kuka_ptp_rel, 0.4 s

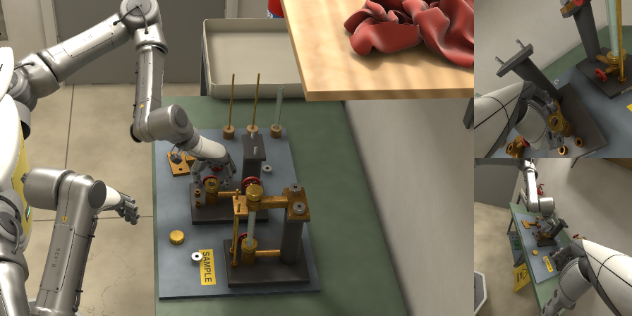R joints 44 89 15 131 -63 93 -153, 312 -260 298, 0 0 -100, 79 61 0, 104, tips 9 -10 133, 25 112 135, 7 113 135, -11 113 131. L joints 100 51 -94 130 57 -78 111, 583 48 97, -1 -1 -100, -100 -5 1, 44, tips 14 -20 134, 25 -80 136, 7 -80 135, -11 -43 71. Torso joints 627. Base. Camera 385 -1308 1472, 14 72 -68, 99 -14 5

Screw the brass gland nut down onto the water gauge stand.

R: PTP_REL {A1 0.21, A2 0.16, A3 -0.24, A4 -0.01, A5 0.07, A6 -0.13, A7 0.02}
L: PTP_REL {A1 5.09, A2 -11.34, A3 0.58, A4 -10.44, A5 22.87, A6 -18.59, A7 36.27}
